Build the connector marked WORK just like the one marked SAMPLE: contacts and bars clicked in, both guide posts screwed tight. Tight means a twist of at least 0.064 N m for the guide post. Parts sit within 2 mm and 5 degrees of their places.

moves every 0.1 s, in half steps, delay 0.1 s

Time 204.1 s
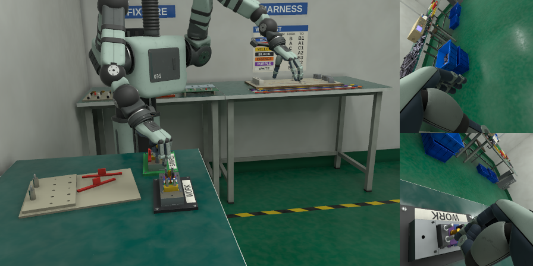C516 R477582476507600494578490439000t518537567i515539604m505537563r492534556e441478528 L581543588499600501434499575081t513510603i518411604m503411605r489410602e510457619

R500508502500500502500
R498512502
R498516502
R496520502
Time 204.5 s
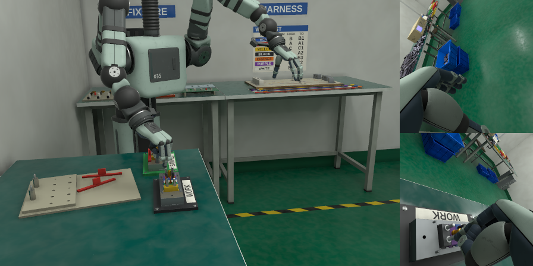C516 R477582476507600493579490439000t518537567i515538604m505537563r492534556e441479527 L581542589499600500434499575081t513510603i518411604m503411605r489410602e510457619

hold
R496518504i499505502
Ri499506502
hold
hold
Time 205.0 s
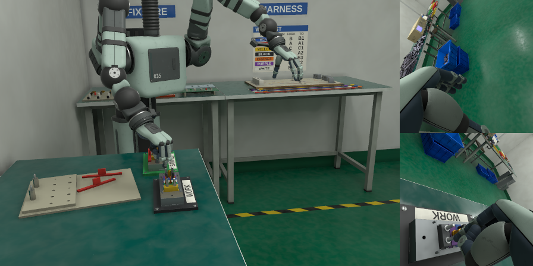C516 R477583476508599493578490439000t518537567i515536603m505537563r492534556e442480527 L581543589499600500434499575081t513510603i518411604m503411605r489410602e511457618

R494512506
R494506506i499507502
R496496504i499507502
R500490502i499505502
R510488505i499504502
